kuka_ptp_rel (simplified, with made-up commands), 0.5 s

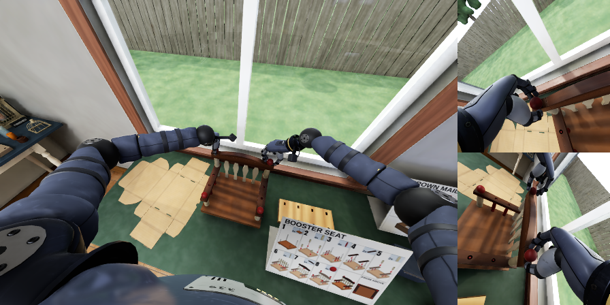R joints 66 27 -80 70 90 -49 -34, 608 -62 296, 0 -1 -100, 36 93 -1, 31, tips 15 24 125, 23 70 125, 6 70 125, -10 40 66, -22 39 58. L joints 62 42 -81 93 33 -65 73, 612 211 296, 0 -1 -100, -98 -19 0, 31, tips 15 -24 125, 24 -70 125, 6 -70 125, -10 -40 66, -21 -39 60. Torso joints 929. Base. Head 14 49. Camera 125 19 877, 63 16 -76, 25 -97 0

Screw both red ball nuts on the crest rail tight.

R: PTP_REL {A1 2.72, A2 -14.54, A3 5.14, A4 -29.35, A5 13.87, A6 -27.62, A7 -51.82}
R: GRIP(30.0)
R: SET_thumb({thumb_x 0.1, thumb_y 1.2, thumb_z -0.5})
R: SET_index({index_x 0.0, index_y -2.1, index_z 0.1})
R: SET_middle({middle_x 0.0, middle_y -2.0, middle_z 0.0})
L: PTP_REL {A1 -1.59, A2 -14.41, A3 6.13, A4 -12.27, A5 -3.54, A6 -30.79, A7 33.42}
L: GRIP(30.3)
L: SET_thumb({thumb_x 0.5, thumb_y -1.5, thumb_z 0.5})
